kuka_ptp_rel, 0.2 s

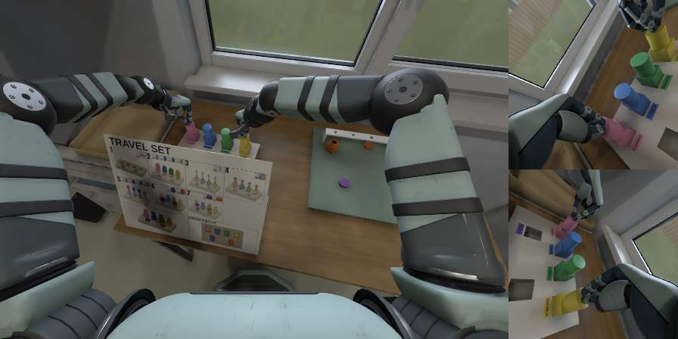R joints 113 4 53 80 35 2 -35, 594 34 888, 1 0 -100, 89 46 1, 0, tips 13 34 105, 20 42 105, 5 42 105, -9 34 55. L joints 118 23 18 69 -1 -24 -50, 655 236 888, 0 0 -100, -84 54 0, 0, tips 13 -33 105, 20 -42 106, 5 -42 105, -9 -33 56. Torso joints 679. Base. Head 0 57. Camera 122 1 1399, 54 0 -84, 0 -100 0

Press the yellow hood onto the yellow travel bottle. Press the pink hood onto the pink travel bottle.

R: PTP_REL {A1 -0.96, A2 -0.37, A3 -0.48, A4 -0.94, A5 -0.60, A6 0.06, A7 -0.35}
R: GRIP(0.2)
R: SET_thumb({thumb_x 1.9, thumb_y 11.1, thumb_z -5.7})
R: SET_index({index_x -1.3, index_y -4.8, index_z -3.2})
R: SET_middle({middle_x -0.4, middle_y -5.9, middle_z -3.7})
R: SET_ring({ring_x 0.0, ring_y 0.0, ring_z -1.1})
L: PTP_REL {A1 -1.34, A2 -0.19, A3 0.13, A4 -1.12, A5 -0.38, A6 -0.02, A7 -0.01}
L: GRIP(0.3)
L: SET_thumb({thumb_x 1.0, thumb_y -9.0, thumb_z -4.1})
L: SET_index({index_x -1.8, index_y 6.1, index_z -2.3})
L: SET_middle({middle_x -1.0, middle_y 5.5, middle_z -3.0})
L: SET_ring({ring_x 0.0, ring_y -0.5, ring_z -2.1})
